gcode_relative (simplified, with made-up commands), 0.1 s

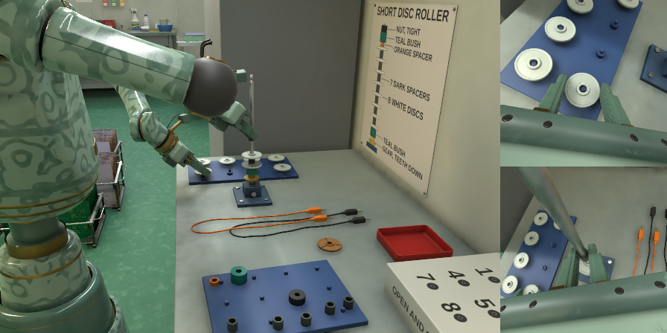R 515 43 180, 69 23 -69, 32 -95 1, 15. L 418 206 34, 72 9 -69, 14 -99 1, 50. Base. Camera 211 -945 501, 27 89 -37, 96 -29 0

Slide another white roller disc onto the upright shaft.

T1 G91 G1 X0.0 Y0.2 Z-6.3 A0.0 B0.0 C0.0 S11.2
T2 G91 G1 X0.9 Y-2.0 Z12.9 A0.0 B0.0 C-0.6 S47.3
